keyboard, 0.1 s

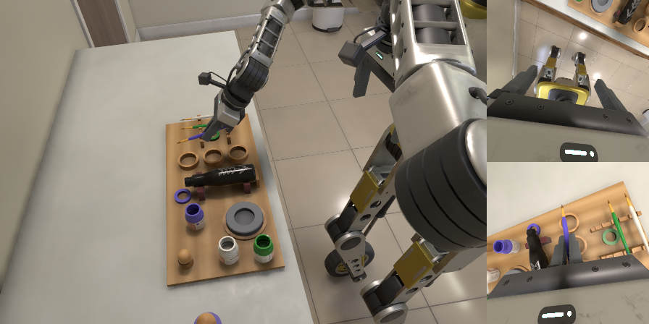R -128 648 694, -59 80 -6, -3 5 100, 7. L 198 392 460, 0 100 0, -29 0 96, 110. Base. Camera 763, -4 74 67, 100 5 0

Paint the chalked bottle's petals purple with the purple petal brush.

R> d1 r4 s17 e1 l4 x7
